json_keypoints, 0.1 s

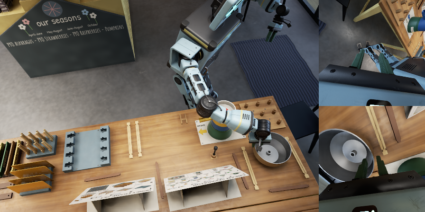R 608 -342 118, 7 4 -100, -82 -57 -8, 27. L 299 406 217, 5 -56 -83, -31 -80 52, 42. Base. Camera 634 -1099 1469, -41 39 -83, 77 63 -8
{"right": {"points": [600.3, -346.5, 237.6, 627.4, -328.2, 119.8, 589.1, -355.1, 116.2]}, "left": {"points": [293.3, 473.0, 316.6, 289.4, 381.1, 233.5, 308.4, 430.7, 201.1]}, "base": [0.0, 0.0, 0.000]}

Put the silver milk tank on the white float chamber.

{"right": {"points": [600.0, -345.5, 231.6, 627.1, -327.2, 113.8, 588.8, -354.1, 110.2]}, "left": {"points": [293.2, 473.3, 316.2, 289.3, 381.4, 233.1, 308.2, 431.0, 200.6]}, "base": [-0.1, -0.2, 0.000]}
